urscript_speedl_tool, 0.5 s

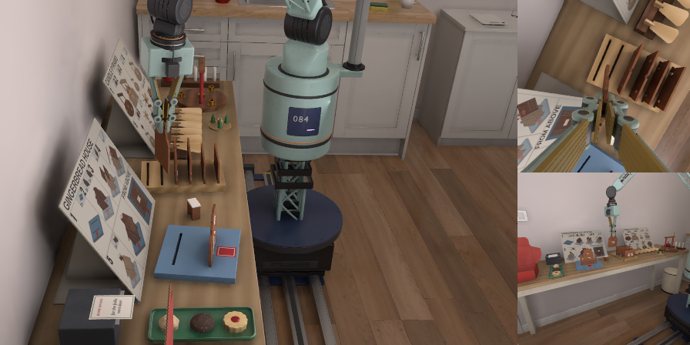R -224 714 1470, -9 99 7, 91 5 41, 5. Base. Camera 944, 3 50 86, 100 -6 0

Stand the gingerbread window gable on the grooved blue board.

speedl(in_tool([-0.158, -0.038, -0.049, 0.16, -0.13, -1.42]), a=5)
rq_move(255)
set_base([0.000, 0.000, 0.000])
